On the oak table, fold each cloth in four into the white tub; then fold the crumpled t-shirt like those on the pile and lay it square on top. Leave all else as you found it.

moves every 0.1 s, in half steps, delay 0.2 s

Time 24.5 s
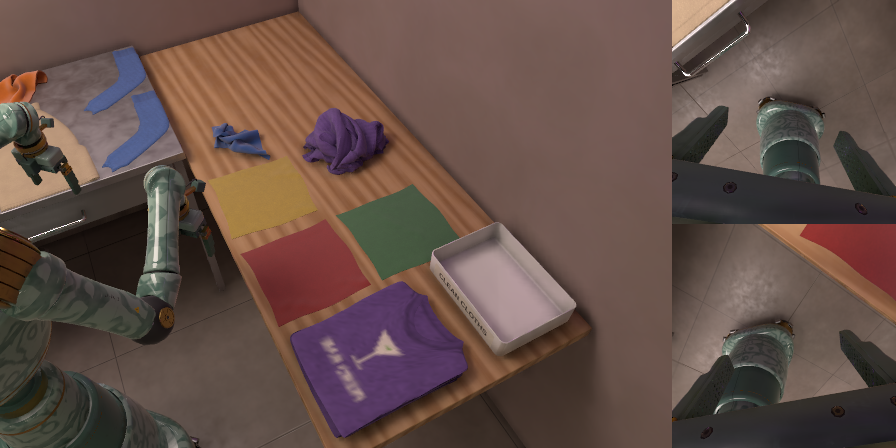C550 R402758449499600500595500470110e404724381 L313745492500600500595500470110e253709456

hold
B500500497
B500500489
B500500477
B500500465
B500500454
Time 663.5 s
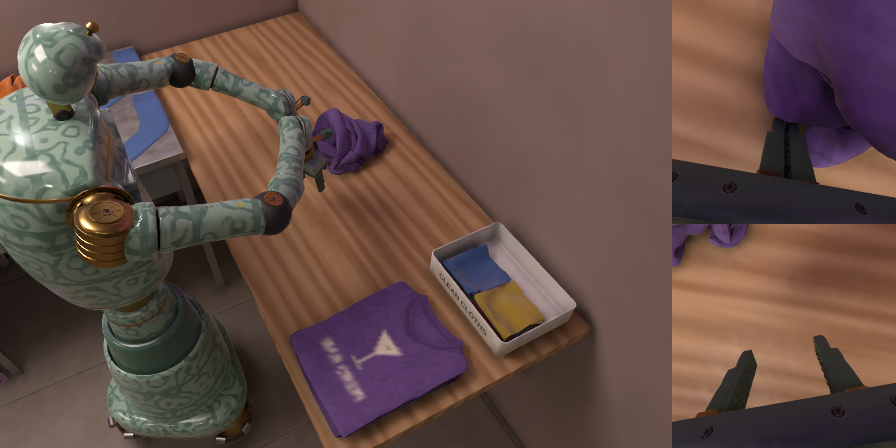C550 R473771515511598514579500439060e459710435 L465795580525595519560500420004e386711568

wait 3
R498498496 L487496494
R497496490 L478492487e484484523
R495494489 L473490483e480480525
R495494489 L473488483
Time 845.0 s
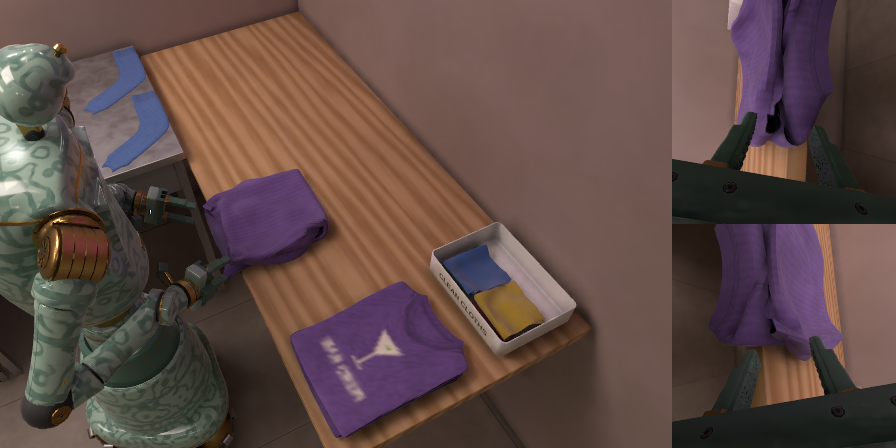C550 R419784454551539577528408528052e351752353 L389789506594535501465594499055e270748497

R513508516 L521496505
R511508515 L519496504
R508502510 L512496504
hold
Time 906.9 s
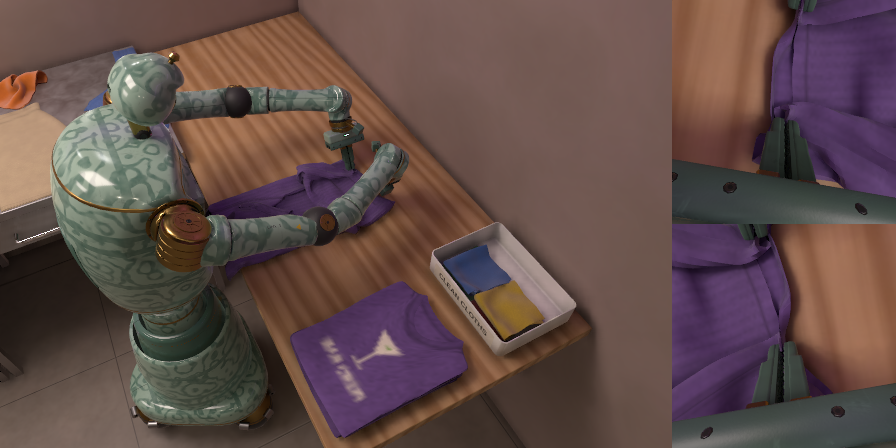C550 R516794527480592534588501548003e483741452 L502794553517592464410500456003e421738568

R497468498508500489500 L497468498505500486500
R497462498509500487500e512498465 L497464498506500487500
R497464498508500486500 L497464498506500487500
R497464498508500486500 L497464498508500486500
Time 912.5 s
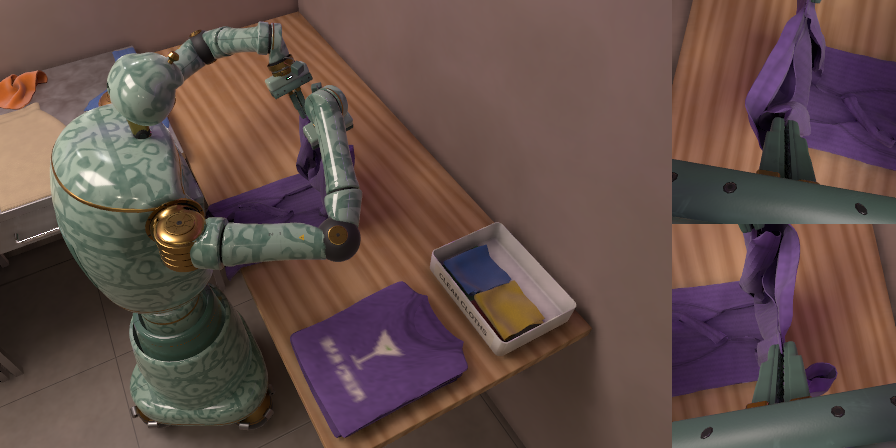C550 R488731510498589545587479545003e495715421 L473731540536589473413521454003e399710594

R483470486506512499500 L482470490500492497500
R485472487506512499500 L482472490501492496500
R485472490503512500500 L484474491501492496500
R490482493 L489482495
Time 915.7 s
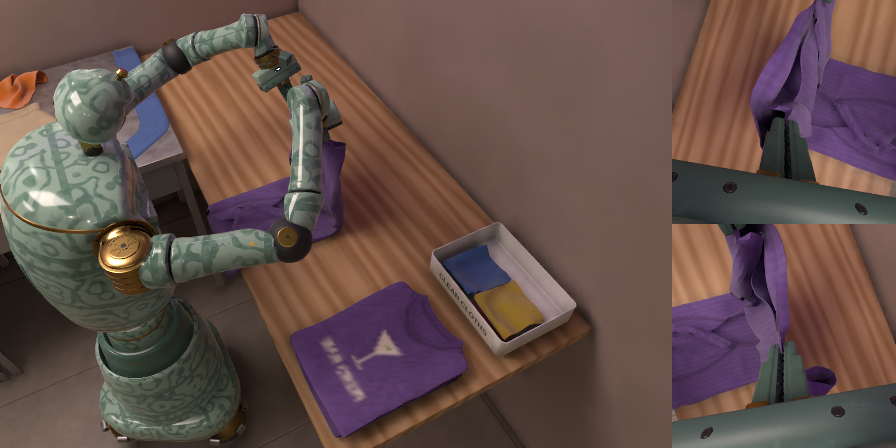C550 R484722506506587549592476532003e470710418 L468722537541588476418524447003e385705575

R518500510500500500500 L516498511 B489500499
R516500509 L516498509 B490500499
R511498508 L513498506 B492500499
R508498506 L508498506 B493500500
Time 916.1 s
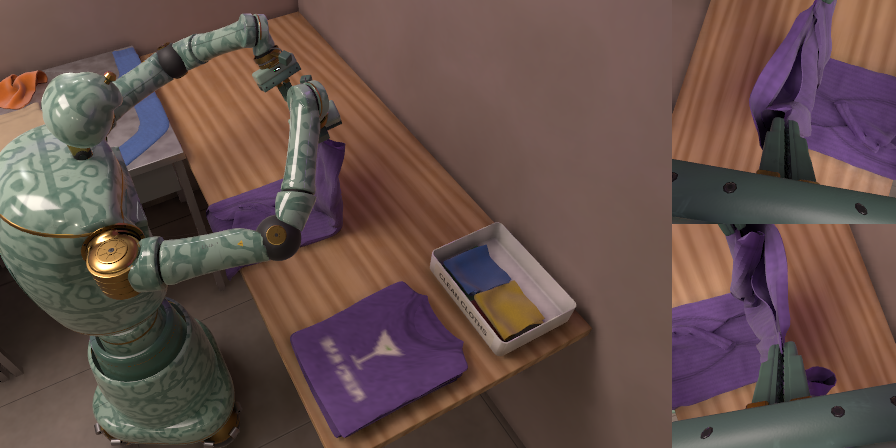C550 R484722506506587548592476532003e465709419 L468722537541588476418524448003e383705570

R508498506 L508500506 B495500500
R505498503 B497500500
L502498501
hold
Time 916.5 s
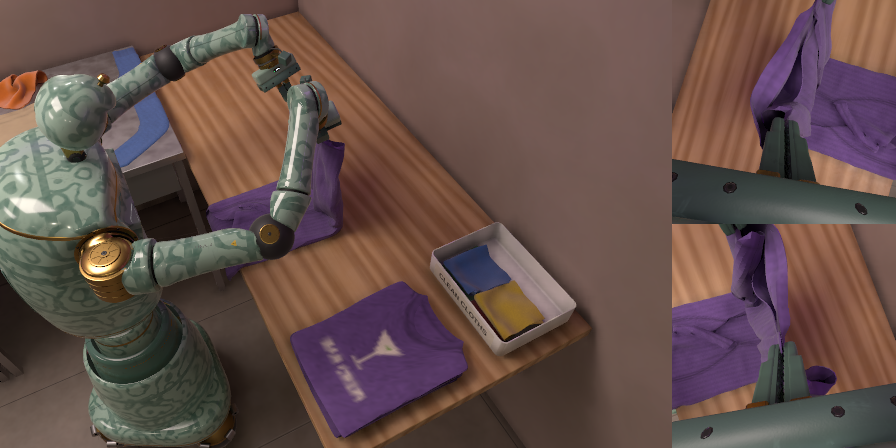C550 R483722506506587548592476532003e461709419 L467722537541588476418524448003e382705567

hold
hold
R498500499 L498500499
hold
R500500500e496496499 Le497496498
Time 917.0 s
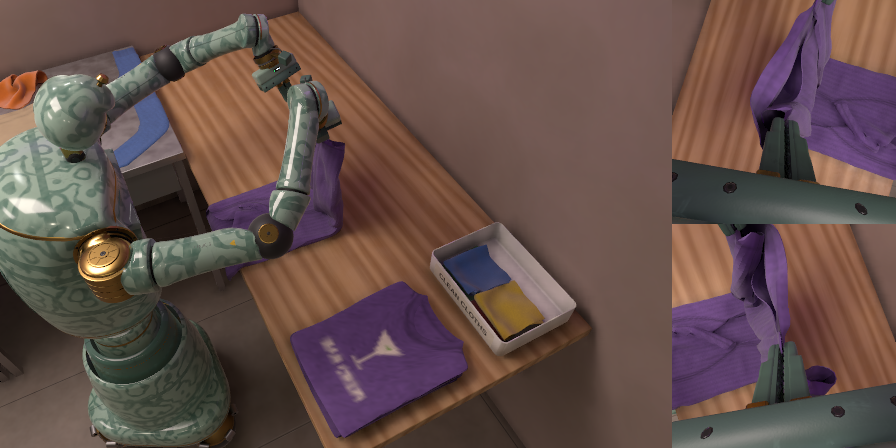C550 R483722506506587548592476532003e461709419 L468722537541588476418524448003e382705567

R500500500e492492497 L500500500e495490497
Re491488496 Le492488494
Re489488495 Le492488494
Re488484496 Le490484493
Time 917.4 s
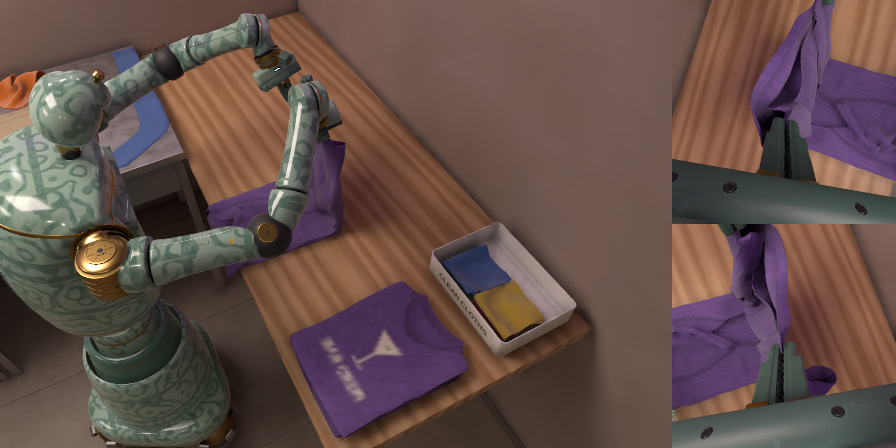C550 R483722506506587549592476532003e460708419 L468722537541588476418524448003e381704566

Re488484496 Le490482493
Re486484495 Le490482493
Re486482495 Le490482493
Re488482496 L498498499e490482493
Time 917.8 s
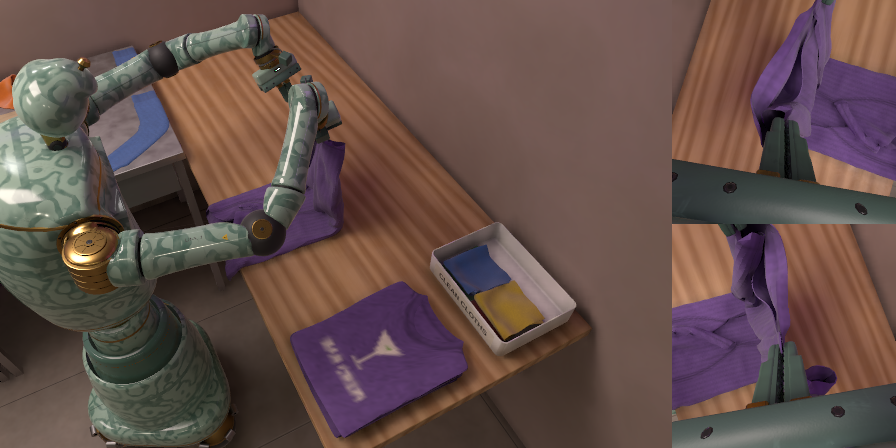C550 R483722506506587548592476532003e458705418 L468722537541588476418524448003e379700565

R498498499e490484498 Le492484494
Re492486497 Le495486494
R501496498
Re496494499 L500496500e497494498
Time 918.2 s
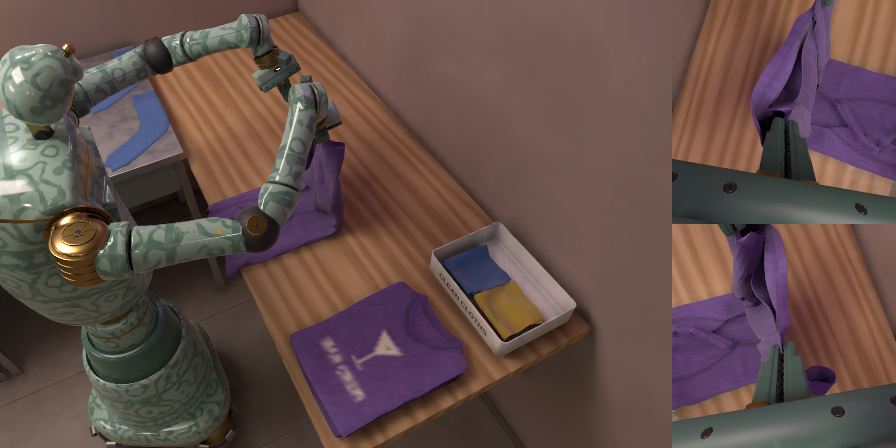C550 R483722506506587549592476532003e455701417 L468722537541588476418524448003e377696563

hold
L498494499
hold
hold
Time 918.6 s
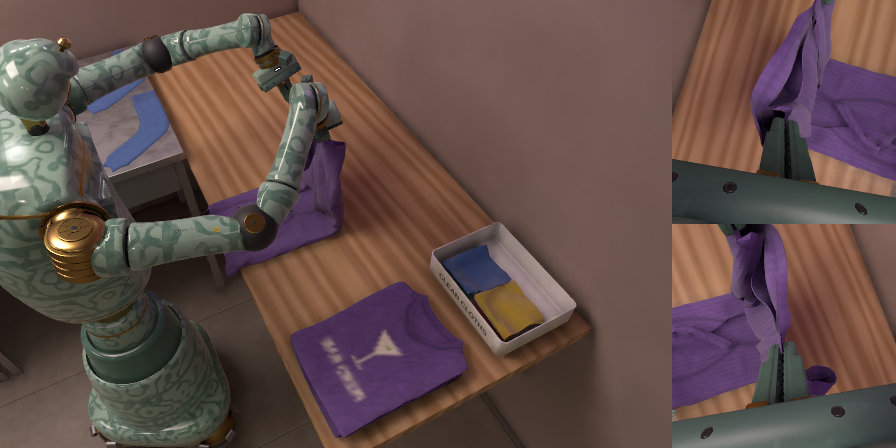C550 R484722506506587549592476532003e454700417 L468722537541588476418524448003e377695563

hold
hold
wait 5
R490506498503502495500 L487506501502500494500
R482514495504502491500 L479514502504498491500
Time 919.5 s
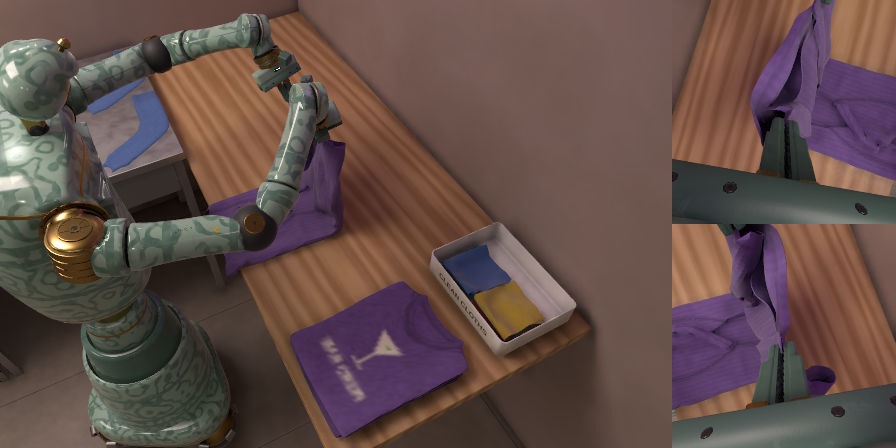C550 R484722506506587549592476532003e454700417 L468722537541588476418524448003e377695563

R477518494505502489500 L473518503505498489500
R479516495508502489500 L473518500505498489500
R479518495508502489500 L473520500505498489500
R479518492507502490500 L474518502505498489500
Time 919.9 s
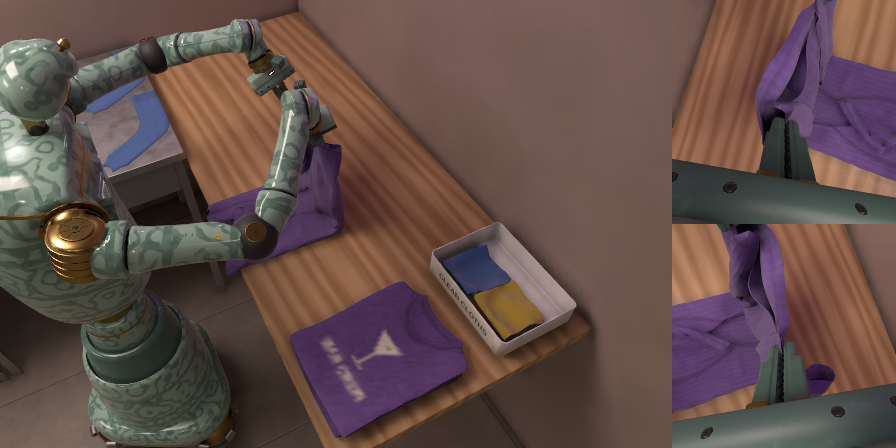C550 R481724506511586551591470530003e455703413 L464724537546586478420530447003e372698567

R477522491506500492500 L472522498505498489500
R476528488504500491500 L471526492504500491500
R475530487505500489500 L472530490506500492500
R473528486505500489500 L472530490506500492500
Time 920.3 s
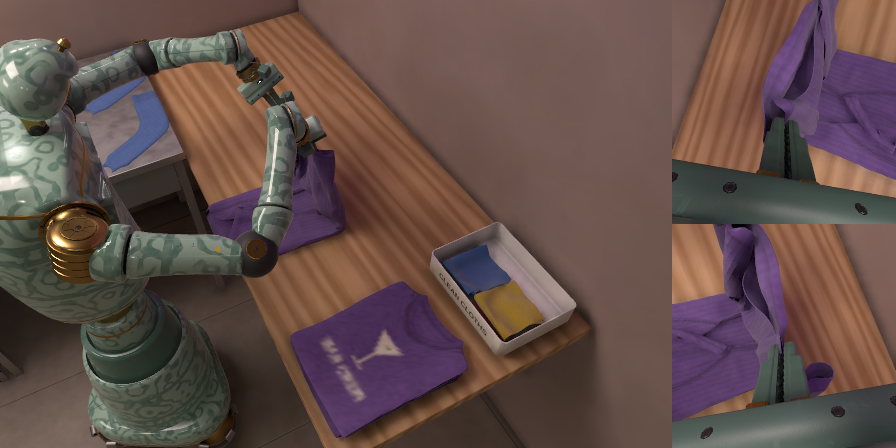C550 R476729504518582555588462527003e454709407 L459729537554582482424538447003e364703572

R473528486506500492500 L471530489504500491500
R475530487504500491500 L472530490504500491500
R474530489504500491500 L472528490504500491500
R474530489504500491500 L472528490506502492500
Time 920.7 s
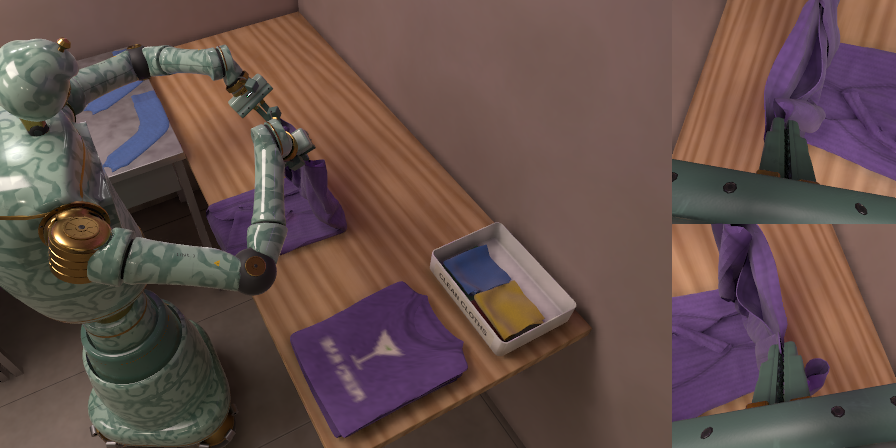C550 R471735501524578558586455526003e453715401 L453735535559579486427545449003e357709574

R475530487506500492500 L471530492506500492500
R476528486505500489500 L471530489504500491500
R475528487505500489500 L472528488505500489500
R475528487505500489500 L475526487505500489500
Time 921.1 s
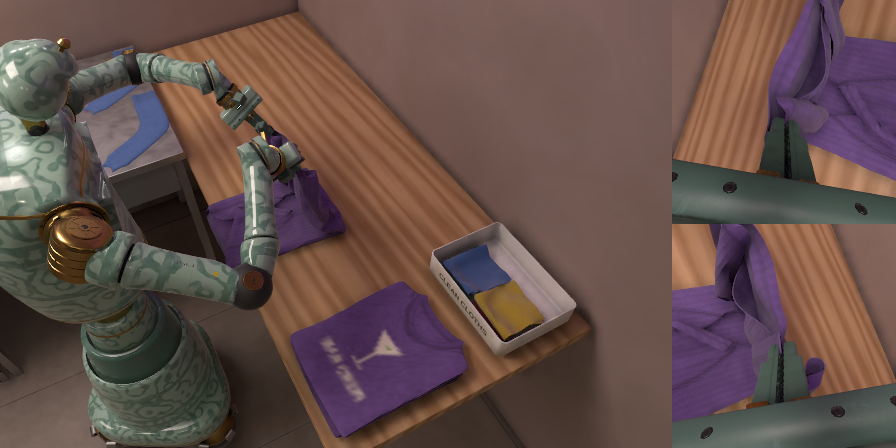C550 R466742499528574560582449524003e451721396 L447742534564576488430552451003e351714576

R475528487505500489500 L476526488504500491500
R475528487505500489500 L475528487504500491500
R476526488505500489500 L475528487507500490500
R475526490505500489500 L475526487507500490500
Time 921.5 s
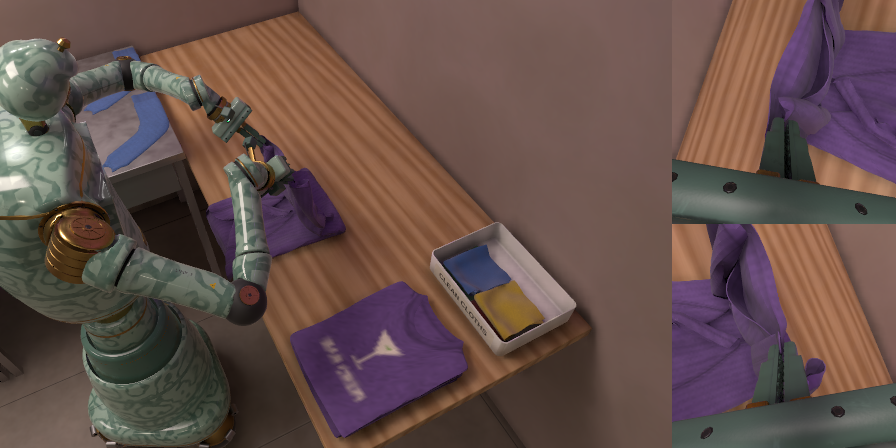C550 R460748496534570563578442522003e448727392 L442748531570571491434559453003e344719576

R474528489505500489500 L475526487505500489500
R475528487505500489500 L476526488505500489500
R475526487507500490500 L476528488505500489500
R478524490506500492500 L476524488504500491500
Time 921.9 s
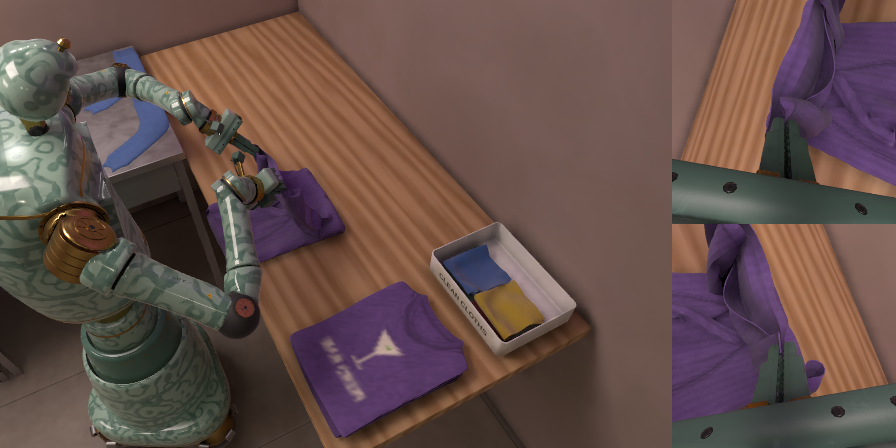C550 R455754494539564566574435520003e443733388 L437753529575566494439565455003e338724576

R486516492502500494500 L483516493
L492504497501500498500
L500500500
hold
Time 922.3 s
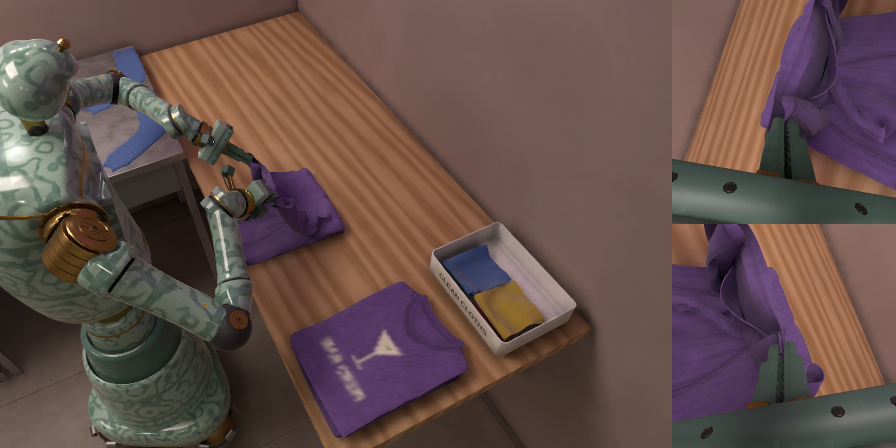C550 R451758492543560568570430517003e439738384 L432758527579562496443570457003e333728575

hold
hold
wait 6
R489502495504502498500 L490502493502500497500
R481504489508504496500 L481504489505500493500
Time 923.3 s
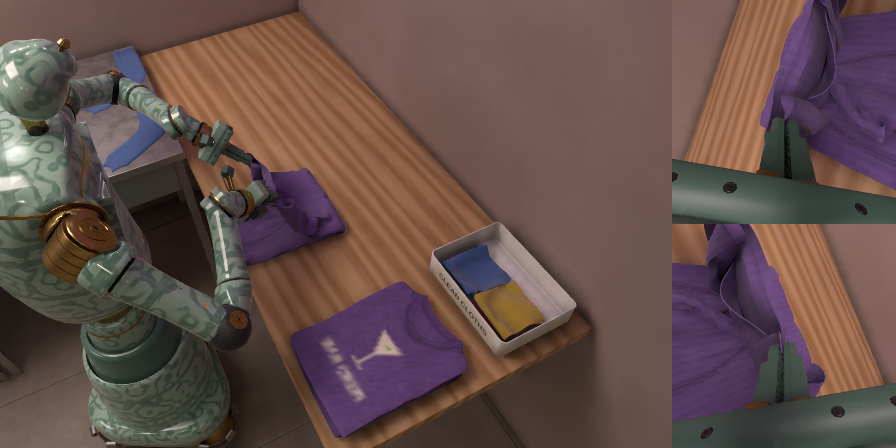C550 R451758492543560568570430518003e439738384 L432758527579562496443570458003e333728575

R476506486509504494500 L476506486503500492500
R478506487509504494500 L478506487503500492500
R478506487509504494500 L478506487505500493500
R478506487509504494500 L478506487506500492500
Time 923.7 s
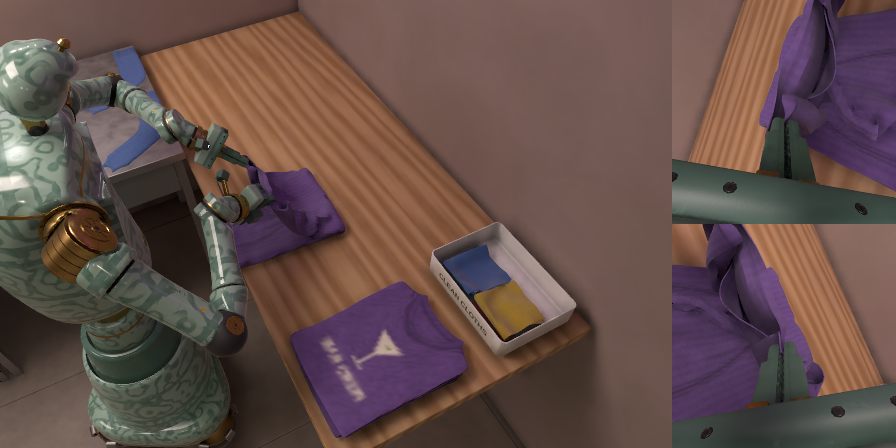C550 R448759490545557569569429514003e437740382 L430759525580559497445573459003e330730574

R478506487509504494500 L478506487504500491500
R478506487509506494500 L478506487503500492500
R478508487509504494500 L479508485505500493500
R479512488507502493500 L480512486505500493500
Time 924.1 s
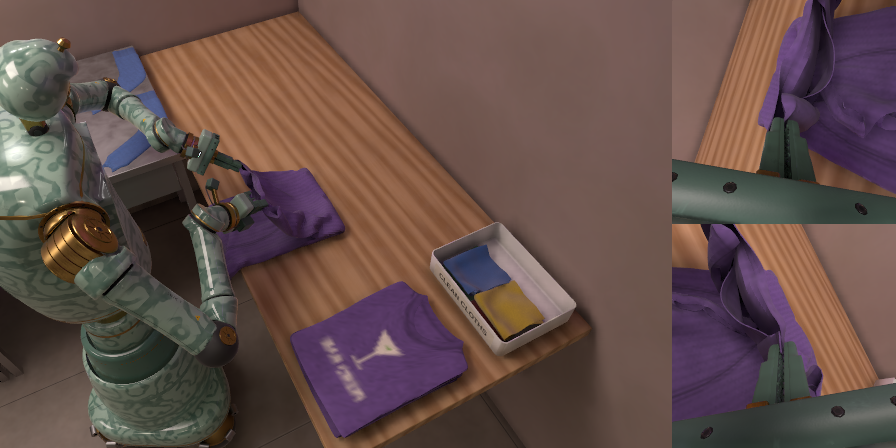C550 R443761487549550571566425507003e432744378 L425761522584554499450577461003e326733573

R479514488506502492500 L480514486505500493500
R478514490505502493500 L479514488506500492500
R476514488506500495500 L478514487506502492500
R479514488507500493500 L478514487505502493500
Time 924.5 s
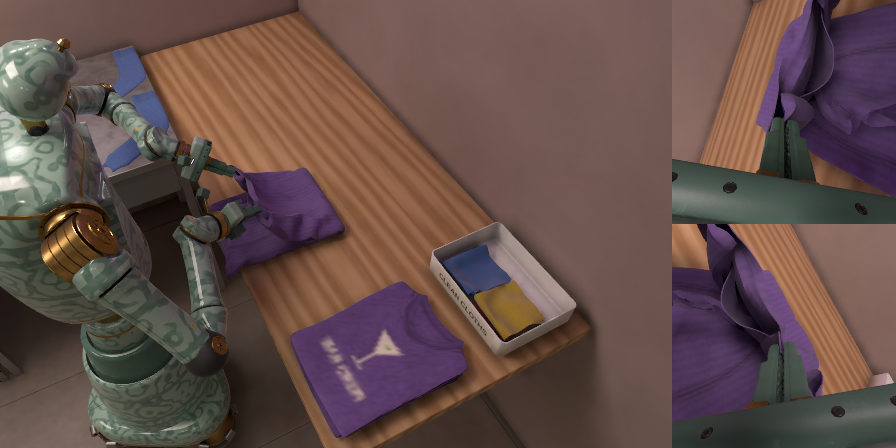C550 R439763484553544572563422501003e426748375 L421763519586550500453581464003e322736571

R479516488506502492500 L480514486505500493500
R479516488506502492500 L480514486505500493500
R478518490506500492500 L479518488506500492500
R478522490503498492500 L479522488506500492500
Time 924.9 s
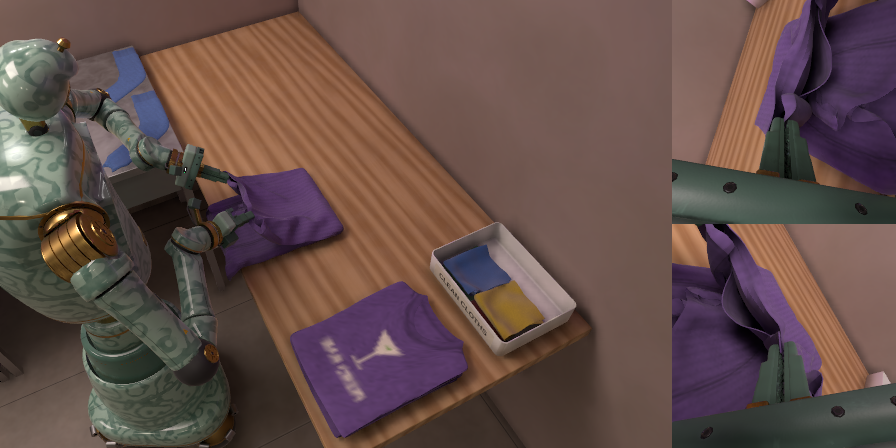C550 R434766482556538574559419497003e422750372 L416766517589546502457584467003e318739568

R478524490501498491500 L479524488506502492500
R479522488502500490500 L479522488506502492500e483506493
R479522488502500490500 L478524490506500492500
R480522491502498490500 L481522489505500493500
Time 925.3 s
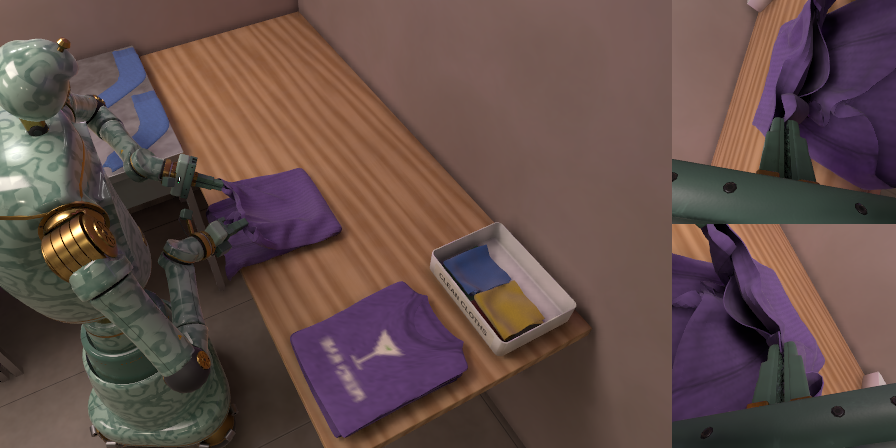C550 R430770480557533575554416495003e417752369 L412770514591540503462588471003e313742566

R485514494 L489512492
L495504497501500498500
hold
L500500500
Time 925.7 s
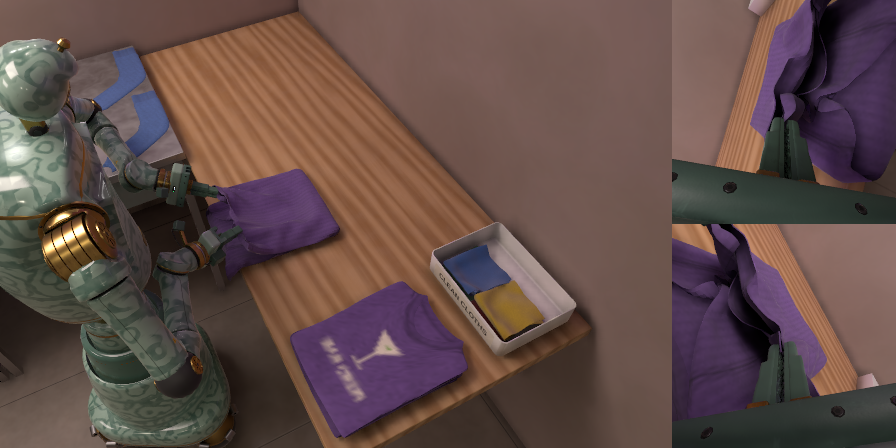C550 R426775478559528576549413495003e414753367 L408775512593536504466590474003e310743564

hold
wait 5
R497502498500500497500 L494502498501500498500
R491506496501500496500 L491504496502500497500
R488506496501500496500e498502499 L489508495502500497500
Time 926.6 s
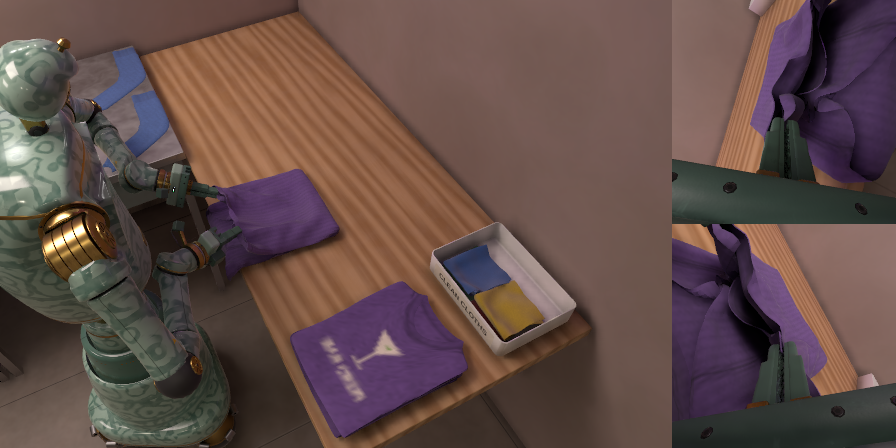C550 R426775478559528576549413495003e414753367 L408775512593536504466590474003e310743564

R488506496501500496500 L489508495502502497500
R489508495501500496500 L489508495502502497500
R489508495 L489508495504500498500
R486508495501500496500 L487506494504500498500
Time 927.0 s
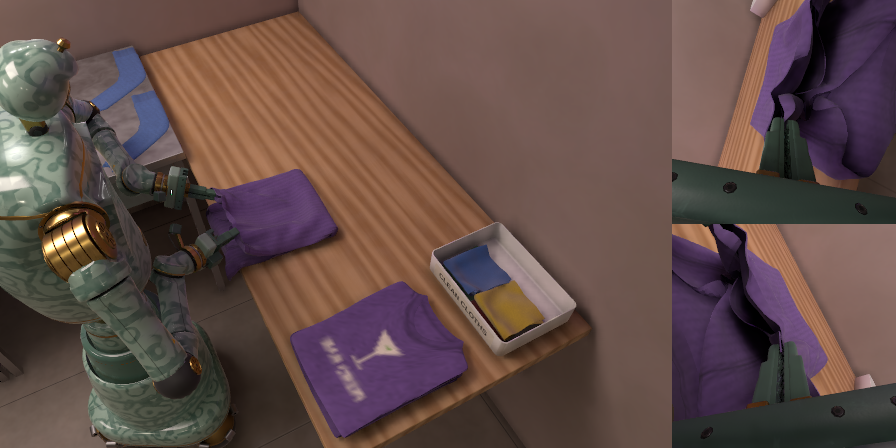C550 R424776477559527576546412495003e413753367 L406776511594534504468591476003e308744563

R488508496 L489506495502500497500
R490510498501498496500 L491510496502500497500
R492512497501498496500 L492514494
R492514497499498494500 L493516495503502500500
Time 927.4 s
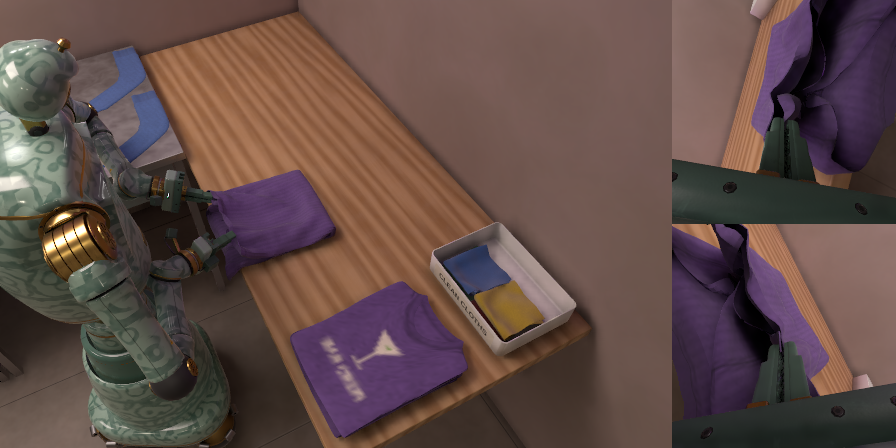C550 R422778476560525576544410494003e411754366 L404778510595532504469593478003e307744562

R492516497 L492516497504502498500
R491516496498500496500 L492514497
R490514498499498494500 L492514494502500497500
R494514498499498494500 L493514495504500498500
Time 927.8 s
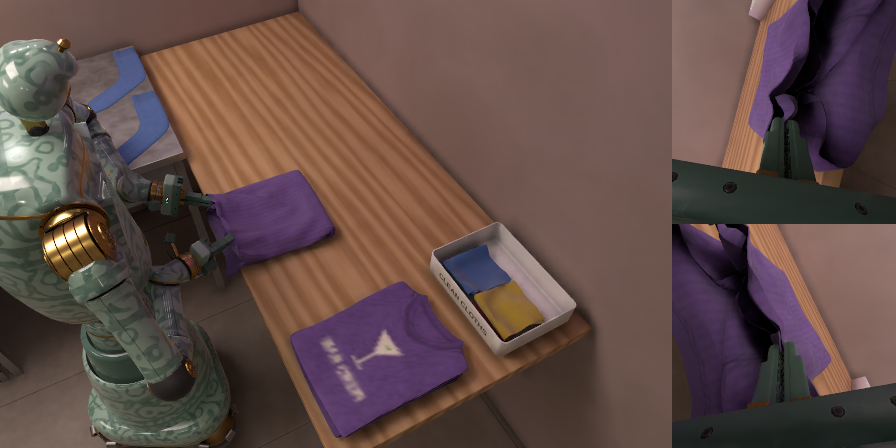C550 R420781476560523577542409495003e410755366 L402781509595531504471593480003e306745561

R496514499498498496500 L495514497504500498500
R496514499496498495500 L497514498504500498500
R497514498 L497514498504502498500
R497512498498500496500 L497514498506502499500
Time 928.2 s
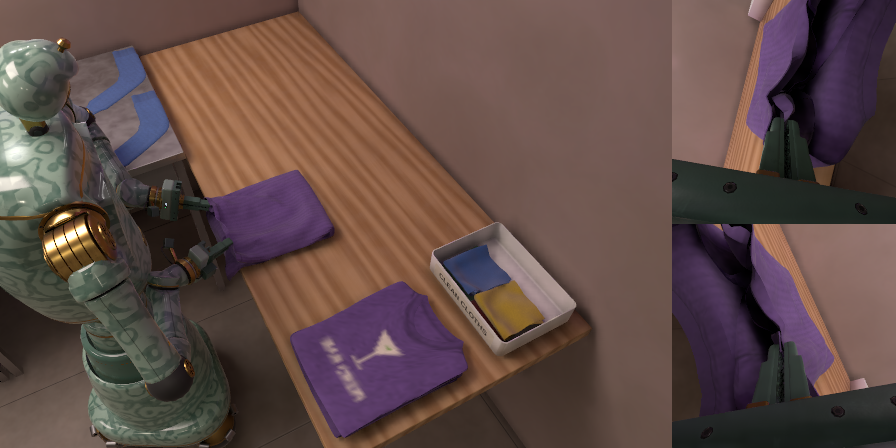C550 R419784475560522577539408497003e409755366 L401784508596529505472594482003e305746559

R496512499497500493500 L497512498
hold
R498502499 L498502499
hold
